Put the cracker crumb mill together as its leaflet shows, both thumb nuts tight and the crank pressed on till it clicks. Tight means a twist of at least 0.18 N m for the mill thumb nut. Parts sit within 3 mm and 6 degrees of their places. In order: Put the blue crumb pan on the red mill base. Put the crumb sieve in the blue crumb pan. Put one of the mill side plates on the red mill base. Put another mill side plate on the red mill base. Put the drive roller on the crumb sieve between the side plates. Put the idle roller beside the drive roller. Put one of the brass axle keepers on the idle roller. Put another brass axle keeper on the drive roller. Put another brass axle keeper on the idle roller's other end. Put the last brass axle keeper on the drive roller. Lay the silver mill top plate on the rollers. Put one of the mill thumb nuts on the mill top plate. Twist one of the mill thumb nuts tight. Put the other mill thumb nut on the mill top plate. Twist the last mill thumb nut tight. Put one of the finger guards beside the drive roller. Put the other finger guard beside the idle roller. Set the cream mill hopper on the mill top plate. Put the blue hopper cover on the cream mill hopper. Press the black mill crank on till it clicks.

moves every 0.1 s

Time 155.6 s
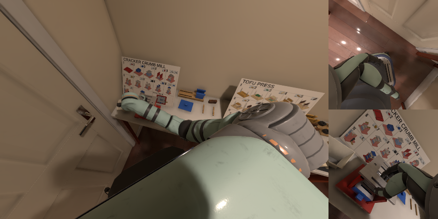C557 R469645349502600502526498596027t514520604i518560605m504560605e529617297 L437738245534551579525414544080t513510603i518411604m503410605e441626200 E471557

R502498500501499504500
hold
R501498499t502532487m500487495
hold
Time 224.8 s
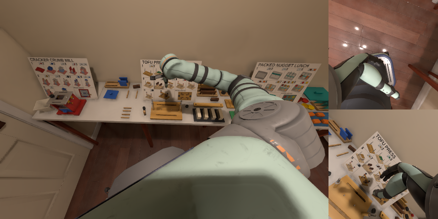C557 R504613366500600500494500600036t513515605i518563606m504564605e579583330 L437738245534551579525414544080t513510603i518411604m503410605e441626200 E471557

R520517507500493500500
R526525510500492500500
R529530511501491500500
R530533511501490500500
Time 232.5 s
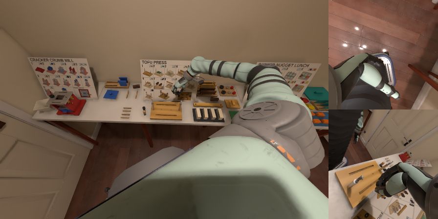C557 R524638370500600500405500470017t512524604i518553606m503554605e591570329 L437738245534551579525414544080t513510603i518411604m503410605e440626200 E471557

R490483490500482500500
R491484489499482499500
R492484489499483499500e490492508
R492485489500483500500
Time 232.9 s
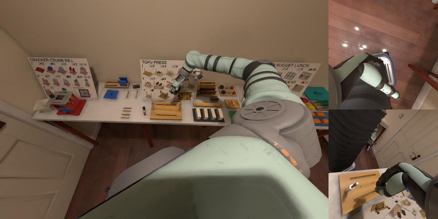C557 R520631365500600500419500442017t512524604i518553606m503554605e587568332 L437738245534551579525414544080t513510603i518411604m503410605e440626201 E471557

R493486488500482500500
R494489487500482500500
R495490487500482500500
R496492487500483500500
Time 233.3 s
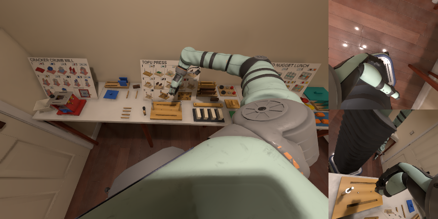C557 R517626360500600500438500422017t512524604i518553606m503554605e583566335 L437738245534551579525414545080t513510603i518411604m503410605e441626201 E471557

R497494488500484500500
R498496491499488499500
R499497494499492499500
R499498496500496500500
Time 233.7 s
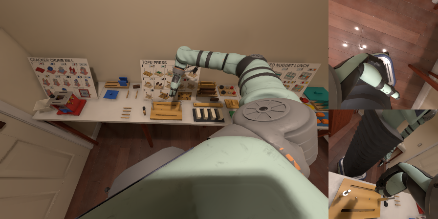C557 R517625356500600500454500411017t512524604i518553606m503554605e581566336 L437738245534551579525414545080t513510603i518411604m503410605e441626201 E471557

hold
hold
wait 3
R501499498
hold
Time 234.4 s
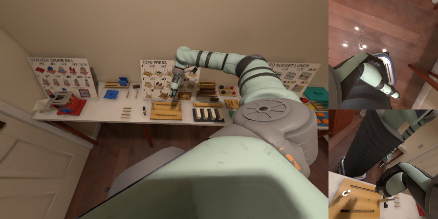C557 R517625356500600500455500411017t512524604i518553606m503554605e581566336 L437738245534551579525414545080t513510603i518411604m503410605e441626201 E471557

hold
Rt501516495i500489496
hold
hold
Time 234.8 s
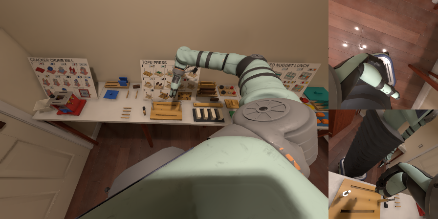C557 R517625356500600500455500411017t512524604i518553605m504555605e581566336 L437738245534551579525414545080t513510603i518411604m503410605e440626201 E471557

B503503502
B509508506
B515513511
B521518515
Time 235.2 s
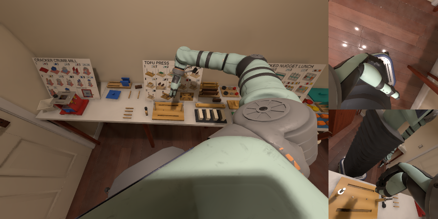C557 R516625356499600500455500411017t511524604i519553605m504555605e578566337 L435738245533551579525414544080t513510603i518411604m503410605e438626202 E471557

B526524519
B531529522
B536532526
B540536529
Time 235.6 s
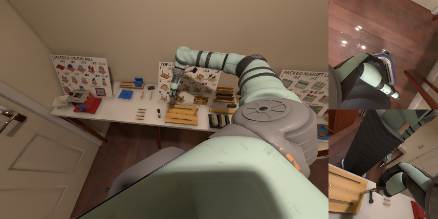C557 R516625356500600500455500411017t511524604i519553605m504555605e580566336 L436738245534551579525414544080t513510603i518411604m503410605e440626201 E471557

B544540532
B547543534
B549545535
R497498499t503516495 B550546536
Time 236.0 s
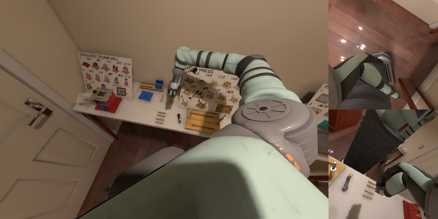C557 R516625356500600500455500411017t511524604i519553605m504555605e575566338 L436738245533551579525414545080t513510603i518411604m503410605e436626201 E471557

B550547537
B550547536
B550546536
B548544535
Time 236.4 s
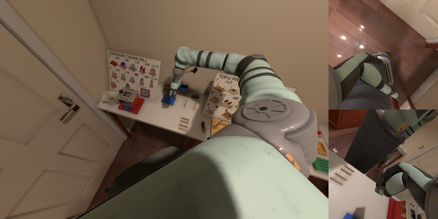C557 R517625355500600500455500411017t512524604i519553605m504554605e581566336 L437738245534551579525414545080t513510603i518411604m503410605e441626200 E471557

B546542533
B543540531
B539536529
B535532525
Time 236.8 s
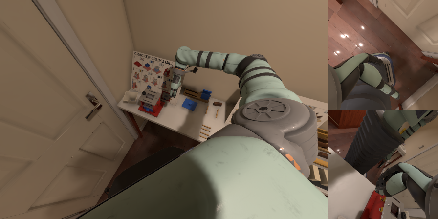C558 R517625355500600500455500411017t512524604i519553605m504554605e582566335 L438739244534551579525414545080t513510603i518411604m503410605e442626200 E471557

B531528522
B526523519
B520518514
B514512510
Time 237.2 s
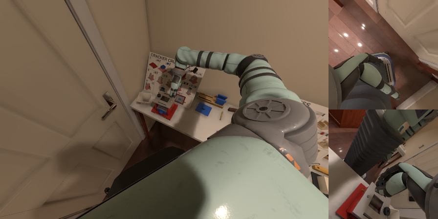C558 R517625355500600500455500411017t512524604i519553605m504554605e583566335 L438739244534551579525414545080t513510603i518411604m503410605e442626200 E471557

B508507506
hold
hold
hold
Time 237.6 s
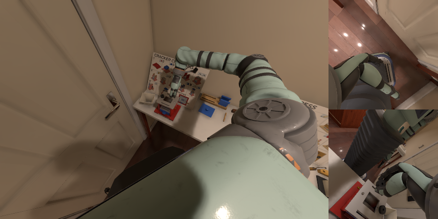C557 R517625355500600500455500411017t512524604i519553605m504554605e582566336 L437738244534551579525414544080t513510603i518411604m503410605e441626200 E471557

Rt504516495m500494497
hold
hold
hold
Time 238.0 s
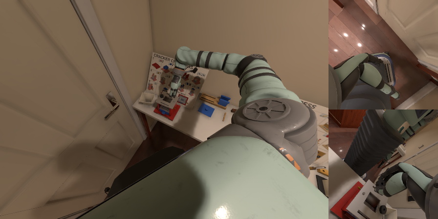C557 R517625356500600500455500411017t514524604i519553605m503554604e581566336 L437738245534551579525414545080t513510603i518411604m503410605e441626201 E471557

hold
hold
R501501499
R501506501t501517495
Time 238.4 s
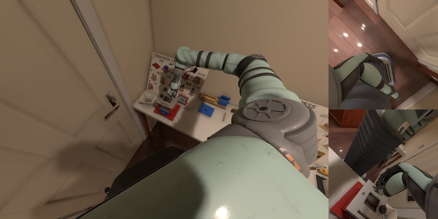C557 R517626356500600500455500411017t514524604i519553605m503554604e581566336 L437738245534551579525414544080t513510603i518411604m503410605e440626201 E471557

R501514503
R501521503
R501523503
R501522503
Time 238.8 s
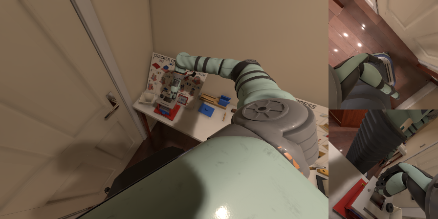C557 R517635357500600500455499411017t513524604i519553605m503554604e578571335 L437738245534551579525414545080t513510603i518411604m503410605e441626201 E471557

R501516502
R501509500
R500504499
hold
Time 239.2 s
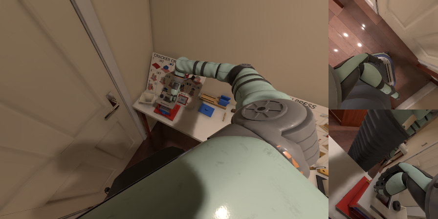C557 R518640358500600500455500411017t513524604i519553605m503554604e577575335 L437738245534551579525414545080t513510603i518411604m503410605e441626201 E471557

hold
hold
R500499499501502499500
R500501499500504498500
